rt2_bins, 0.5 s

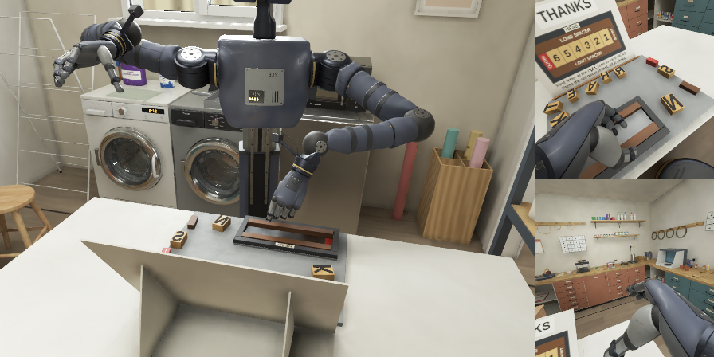R 442 -404 432, 74 21 -64, 51 -80 33, 96, tips 15 -12 123, 21 106 124, 4 106 125, -13 107 122, -28 104 102. L 418 13 72, -30 -26 -92, -88 44 17, 21, tips 15 -22 125, 15 -73 125, 6 -44 74, -10 -40 66, -21 -39 60. Base. Camera 1309 -81 627, -89 8 -45, 7 100 3

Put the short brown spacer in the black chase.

0 128 128 128 128 128 128 0 128 128 128 128 128 128 128 128 128 128 128 128 128 128 128 121 92 131 151 82 77 199 128 128 128 128 128 128 128 128 128 128 128 128 128 128 128 128 128 128
